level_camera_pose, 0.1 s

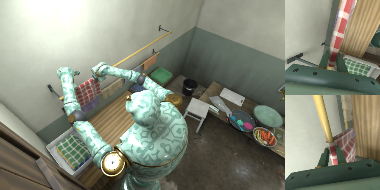R -334 819 861, -48 77 42, 58 64 -51, 23. L -470 819 710, -19 97 18, 73 26 -63, 24. Base. Camera 2275, 3 76 65, 100 -4 0
R417705465452577542558564449023 L382705428481597518573526437024 B500500500

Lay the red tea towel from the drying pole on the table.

R417704465452577542558564449020 L383704427481597518573526437021
